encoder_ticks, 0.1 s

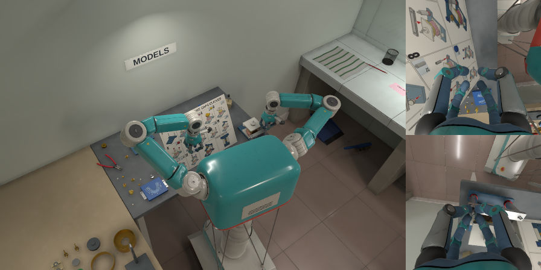R joints 59 87 -44 136 100 -93 1, 320 -319 91, 0 -1 -100, 45 89 -1, 12, tips 0 -13 122, 12 0 122, 0 13 123, -13 0 123. L joints 121 61 -89 133 -62 74 -45, 297 144 161, 0 0 -100, -71 -71 0, 25, tips 0 20 123, 20 0 123, 0 -19 122, -19 0 122. Torso joints 369. Base. Camera -634 542 1474, 58 -28 -77, -42 -91 2
2722,3034,1551,3598,3186,992,2064,12,0,-13,122,12,0,122,0,13,123,-13,0,123,3421,2746,1036,3558,1344,2893,1535,25,0,20,123,20,0,123,0,-19,122,-19,0,122,369,0,0,2048

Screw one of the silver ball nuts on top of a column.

2723,3034,1550,3598,3188,989,2067,15,0,-14,122,13,0,122,0,14,122,-15,0,123,3431,2831,1040,3590,1370,2920,1534,27,0,21,123,20,0,124,0,-20,123,-20,0,123,371,0,0,2048
